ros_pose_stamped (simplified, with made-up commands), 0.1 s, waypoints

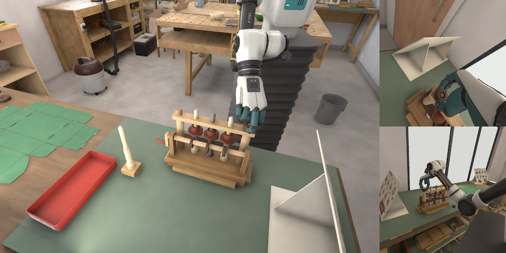R 576 -254 231, 0 0 -100, 100 4 0, 26, tips 16 27 124, 24 67 125, 6 69 125, -10 42 56, -22 42 51. Base. Camera 1037 -431 607, -76 0 -65, -1 100 1
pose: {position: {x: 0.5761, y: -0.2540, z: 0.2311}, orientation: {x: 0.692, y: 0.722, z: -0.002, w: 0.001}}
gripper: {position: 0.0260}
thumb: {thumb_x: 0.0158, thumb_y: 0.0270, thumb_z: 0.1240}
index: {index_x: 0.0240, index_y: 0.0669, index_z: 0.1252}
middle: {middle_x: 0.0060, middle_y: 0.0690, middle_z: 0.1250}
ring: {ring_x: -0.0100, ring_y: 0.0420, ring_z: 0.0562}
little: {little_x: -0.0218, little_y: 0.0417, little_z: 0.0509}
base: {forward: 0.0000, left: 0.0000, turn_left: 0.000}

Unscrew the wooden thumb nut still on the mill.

pose: {position: {x: 0.5768, y: -0.2557, z: 0.2307}, orientation: {x: 0.387, y: 0.922, z: 0.000, w: -0.002}}
gripper: {position: 0.0112}
thumb: {thumb_x: 0.0149, thumb_y: 0.0437, thumb_z: 0.1195}
index: {index_x: 0.0228, index_y: 0.0587, index_z: 0.1229}
middle: {middle_x: 0.0055, middle_y: 0.0607, middle_z: 0.1225}
ring: {ring_x: -0.0102, ring_y: 0.0428, ring_z: 0.0558}
little: {little_x: -0.0213, little_y: 0.0415, little_z: 0.0511}
base: {forward: -0.0001, left: 0.0000, turn_left: -0.001}
